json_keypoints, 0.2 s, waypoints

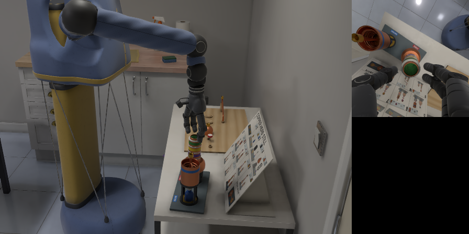R 725 -467 241, 2 1 -100, -63 78 -1, 62, tips 0 -43 177, 15 42 178, -15 42 178. Base. Camera 1086 -1845 994, -28 86 -43, 95 32 2
{"arm": {"points": [723.1, -467.4, 360.9, 751.2, -498.7, 241.2, 699.5, -434.5, 240.7], "thumb": [0.0, -43.0, 176.8], "index": [15.2, 42.1, 178.3], "middle": [-15.2, 41.7, 178.2]}, "base": [0.0, 0.0, 0.000]}

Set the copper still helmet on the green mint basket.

{"arm": {"points": [720.2, -443.2, 387.7, 748.4, -474.5, 267.9, 696.1, -410.2, 267.5], "thumb": [0.0, -43.3, 176.9], "index": [15.2, 42.5, 178.4], "middle": [-15.2, 41.6, 178.2]}}
